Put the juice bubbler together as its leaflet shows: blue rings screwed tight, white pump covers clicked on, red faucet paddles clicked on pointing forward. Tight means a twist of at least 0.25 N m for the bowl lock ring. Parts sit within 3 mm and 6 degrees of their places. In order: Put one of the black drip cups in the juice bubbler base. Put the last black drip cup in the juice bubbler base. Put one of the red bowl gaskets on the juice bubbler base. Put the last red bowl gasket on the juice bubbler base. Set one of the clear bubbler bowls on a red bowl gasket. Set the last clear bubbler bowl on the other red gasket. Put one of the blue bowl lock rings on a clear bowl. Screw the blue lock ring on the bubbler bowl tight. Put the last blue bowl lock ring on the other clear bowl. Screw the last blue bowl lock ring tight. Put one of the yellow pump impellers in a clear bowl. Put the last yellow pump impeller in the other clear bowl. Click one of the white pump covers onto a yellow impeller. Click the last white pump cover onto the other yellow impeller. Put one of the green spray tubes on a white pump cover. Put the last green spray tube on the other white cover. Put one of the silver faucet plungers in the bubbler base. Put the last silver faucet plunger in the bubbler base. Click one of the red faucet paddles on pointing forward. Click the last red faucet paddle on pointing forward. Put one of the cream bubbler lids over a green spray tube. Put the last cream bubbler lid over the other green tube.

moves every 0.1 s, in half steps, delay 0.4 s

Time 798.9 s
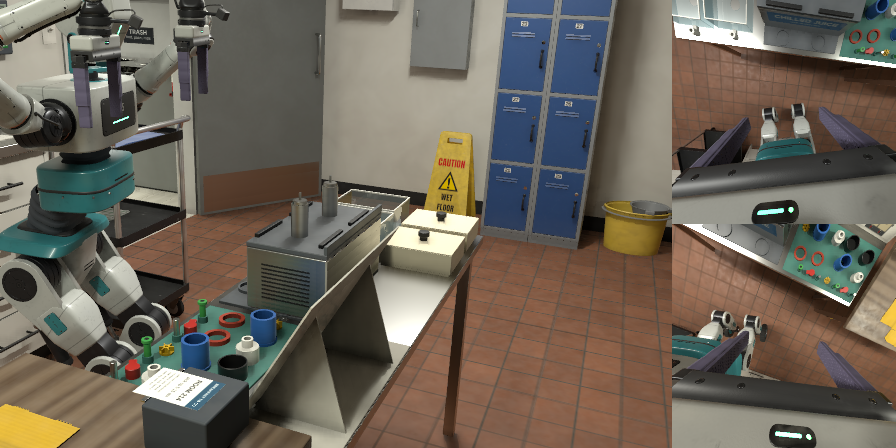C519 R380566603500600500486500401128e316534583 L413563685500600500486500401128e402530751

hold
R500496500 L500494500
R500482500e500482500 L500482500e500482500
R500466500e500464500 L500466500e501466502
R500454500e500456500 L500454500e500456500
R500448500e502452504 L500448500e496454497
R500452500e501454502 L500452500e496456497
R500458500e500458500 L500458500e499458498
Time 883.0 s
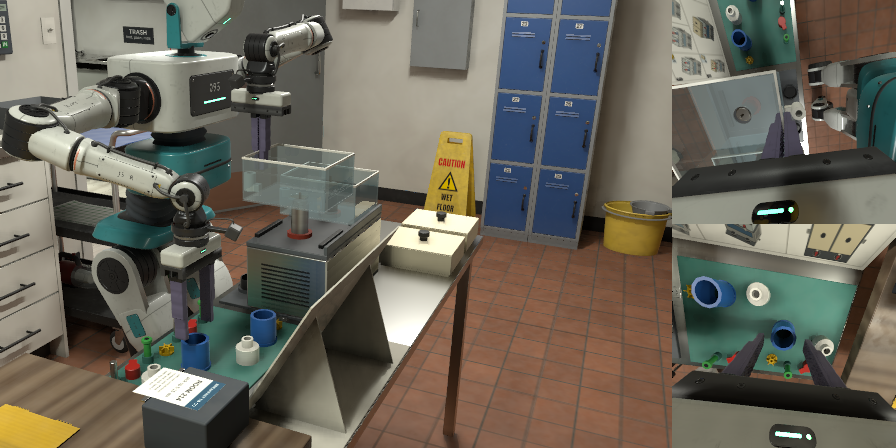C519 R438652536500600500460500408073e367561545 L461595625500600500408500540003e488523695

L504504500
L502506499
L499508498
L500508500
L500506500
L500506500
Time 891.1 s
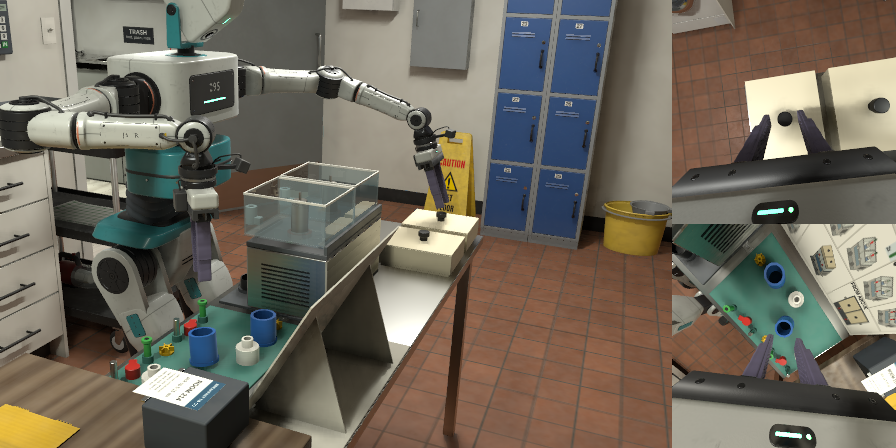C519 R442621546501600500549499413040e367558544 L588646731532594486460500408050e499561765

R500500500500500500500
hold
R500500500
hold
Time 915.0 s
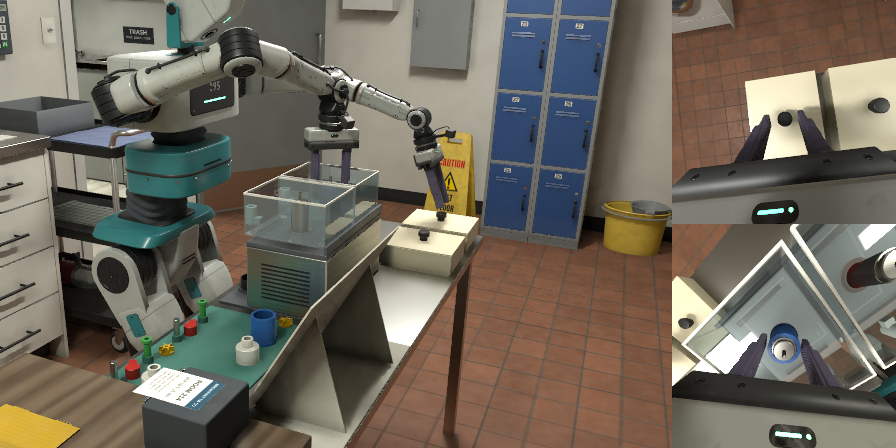C519 R502620656500600500413500451063e453530603 L588646731532594486460500408050e499561765

R498500501500394500500e503516492
R500502500500394500500
R500500500500394500500
R499500498498394501500e502514495
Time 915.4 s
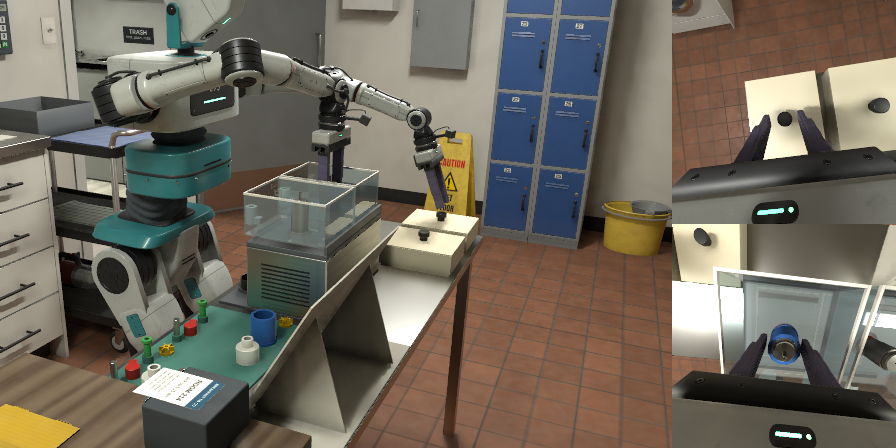C519 R502620656501600500485500401063e454534600 L588646731532594486460500408050e499561765

R500500500499394498500
R499500503499392498500
R500500500500392500500e503514497
R500500500500394500500
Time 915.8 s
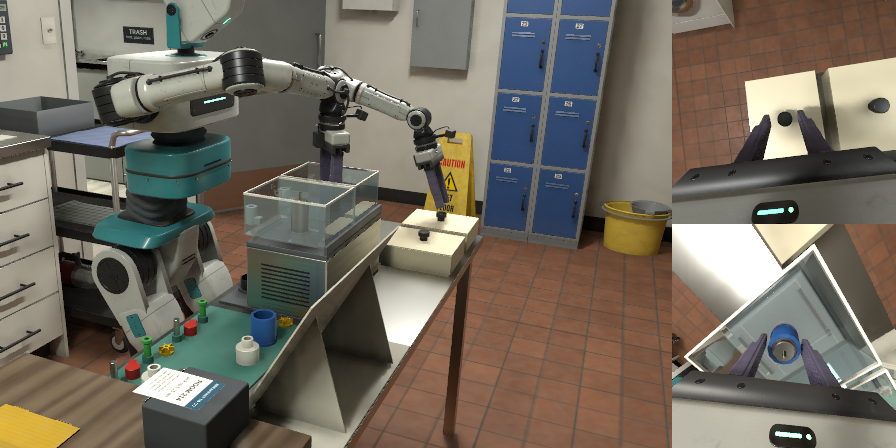C519 R502620656500600500553500415063e455538599 L588646731531594486460500408050e499561765

R500500500499394498500
R499502498499394498500e501508497
R500502500500394500500
R500500500500394500500
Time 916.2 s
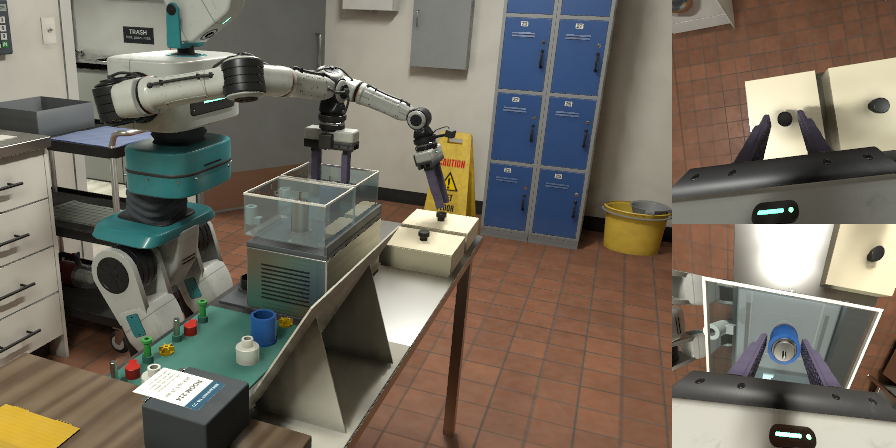C519 R502620656500600501600500491063e455542597 L588646731532594486460500408050e499561765

R500500500499394498500e501510497
R500500500499394498500
R500498500499394498500
R502500499500394500500e502508499
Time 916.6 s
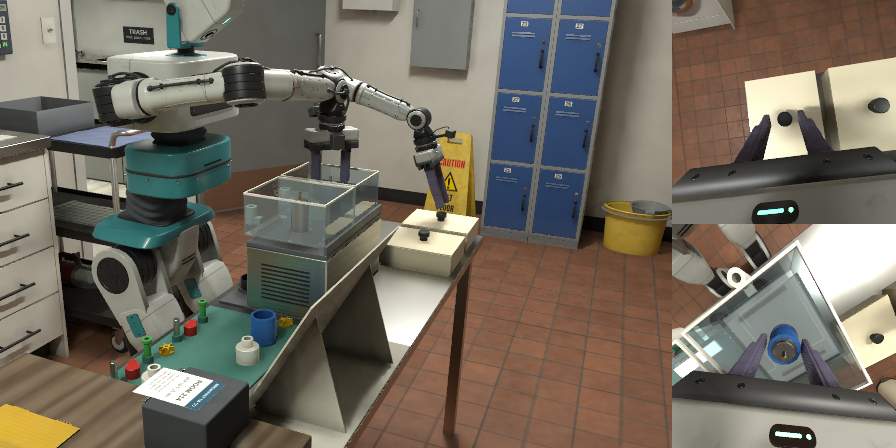C519 R502620656500600501575500566063e456545597 L588646731531594486460500408050e499561765

R500502500500394500500
R501500502500394500500
R500500500500396500500e500504500
R500500500500424500500
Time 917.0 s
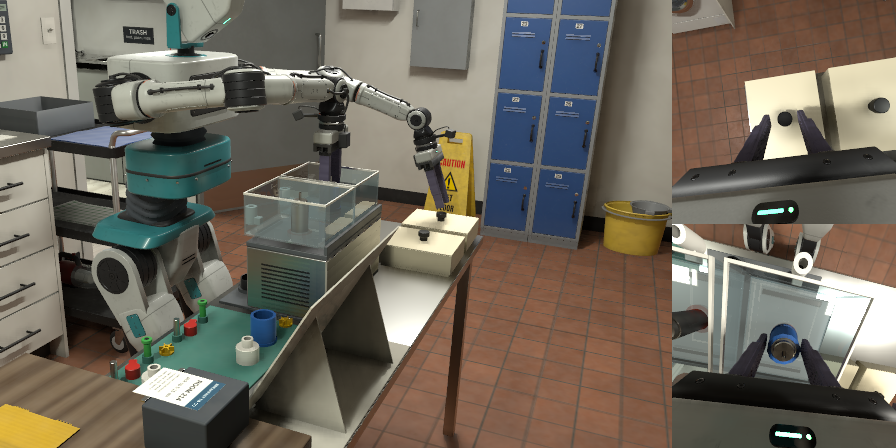C519 R502620656500600500514499599063e456547596 L588646731531594486460500408050e499561765

R500500500499460498500
R500500500500484500500
hold
R500500500500500500500
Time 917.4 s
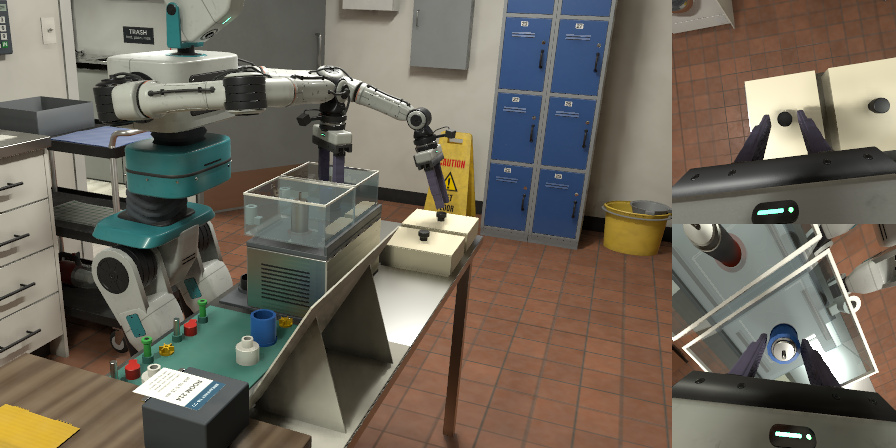C519 R502620656500600500443500582063e456548596 L588646731531594486460500408050e499561765

R500500500500500500477
hold
hold
hold
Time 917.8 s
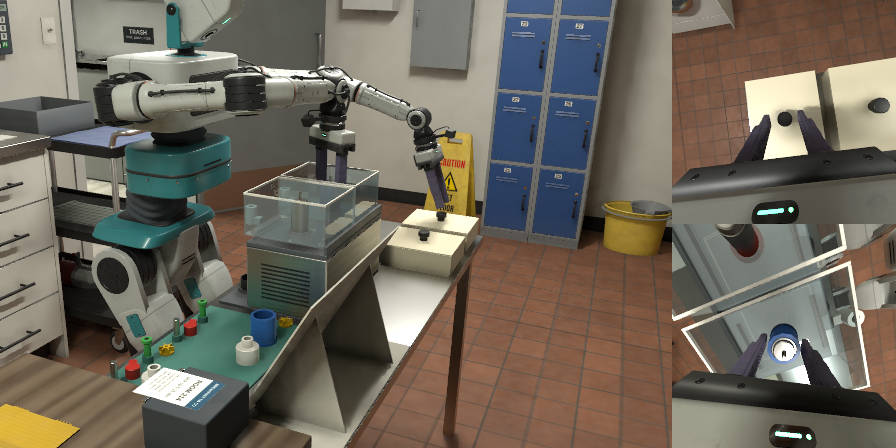C519 R502620656500600500439500579063e456548596 L588646731532594486460500408050e499561765

hold
hold
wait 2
R500500500500546500500
R500500500500592500500
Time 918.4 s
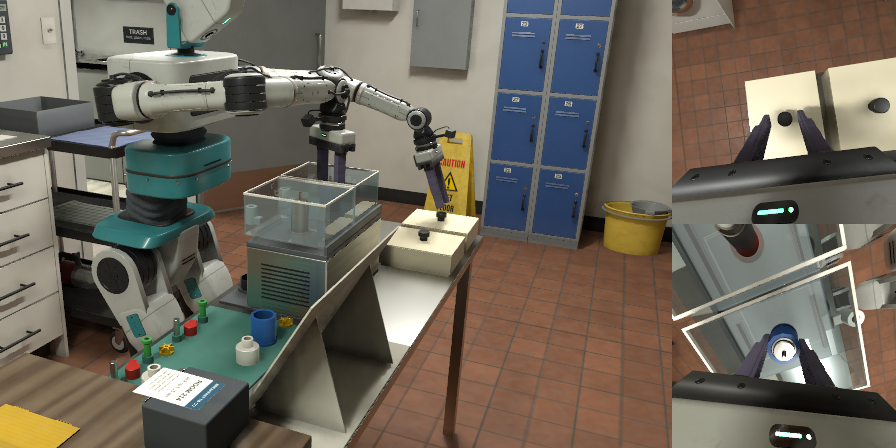C519 R502620656500600501439500579052e456548596 L588646731531594486460500408050e499561765

R498500501500606500500e498486501
R498500501500608500500
R498500501500608500500
R498500501500608500500e499490503
R498500501501608502500
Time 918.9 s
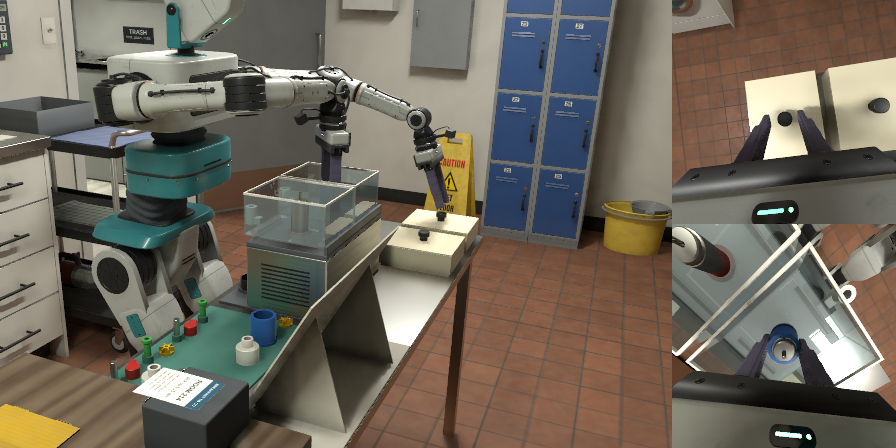C519 R502620656500600500489500599052e456547596 L588646731531594486460500408050e499561765

R498500501501608502500e499488503
R499500503501608502500
R499500503501608502500
R499500503503608501500e499490503
